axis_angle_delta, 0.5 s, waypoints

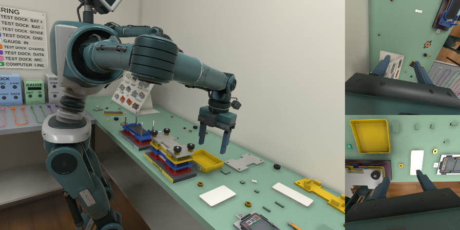R 397 -393 976, 1 2 -100, 45 -89 -1, 72. L 400 310 1129, 1 0 -100, -96 -26 -1, 65. Base. Camera -4 -953 1269, 39 88 -29, 92 -37 11

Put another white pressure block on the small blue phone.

right position: 2.3 -6.3 -9.2; rotation: -0.03 0.01 -1.00 11.6
left position: 0.0 0.0 0.0
